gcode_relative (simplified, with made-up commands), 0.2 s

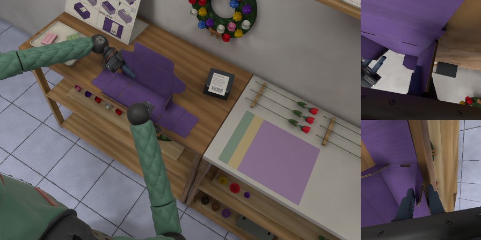R 682 3 841, 48 15 -86, -87 4 -48, 25. L 841 163 852, -5 -92 -39, 100 -5 0, 3. Base. Camera 83 -366 1987, 49 17 -85, 47 -88 10

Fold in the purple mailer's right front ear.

T1 G91 G1 X0.0 Y0.0 Z0.0 A-0.1 B0.1 C0.0 S15.3
T2 G91 G1 X0.0 Y0.0 Z0.0 A0.0 B0.0 C0.0 S0.3
